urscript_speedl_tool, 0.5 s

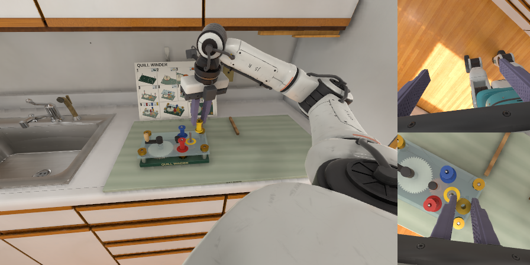R 0 290 491, -12 96 26, 91 0 41, 26. L -314 206 -83, 0 100 0, 62 0 78, 128. Base. Head -51 35. Camera 450, 0 57 82, 100 0 0

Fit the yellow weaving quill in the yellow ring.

speedl(in_tool([0.025, -0.047, 0.009, 0.04, 0.01, -0.11]), a=5) # right
rq_move(254) # right
speedl(in_tool([0.000, 0.000, 0.000, 0.00, 0.00, 0.00]), a=5) # left
rq_move(0) # left
set_base([0.000, 0.000, 0.000])
set_head([0.00, 0.00])
